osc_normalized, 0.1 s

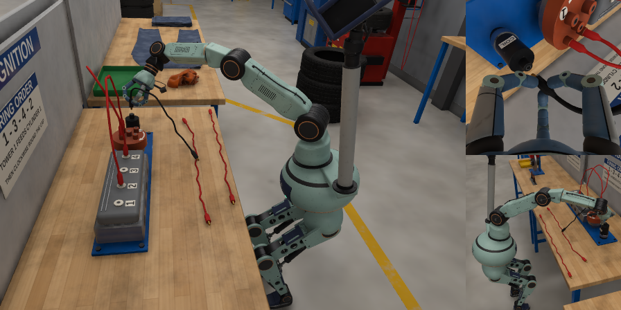R 670 -235 187, 52 47 -71, 56 44 70, 17, tips 0 -18 132, 14 7 131, -15 8 131. Base. Camera 514 1176 834, -17 -82 -54, -98 16 6

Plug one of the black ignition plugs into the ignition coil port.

[-0.007, 0.003, -0.023, 0.034, 0.020, 0.000, 0.97, 0.000, 0.000, 0.000, 0.000, 0.000, 0.000, 0.000, 0.000, 0.000, 0.000, 0.000, 0.000]
